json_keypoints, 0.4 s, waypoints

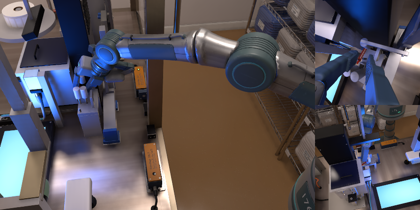R 802 -473 177, 45 -30 -84, -89 -7 -45, 26. Camera 660 264 848, -10 -67 -73, -99 14 0
{"arm": {"points": [747.7, -437.3, 278.2, 822.0, -471.7, 187.6, 781.4, -475.0, 167.0]}}

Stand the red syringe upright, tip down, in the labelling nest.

{"arm": {"points": [752.5, -439.8, 270.5, 826.6, -474.1, 179.6, 785.9, -477.4, 159.1]}}
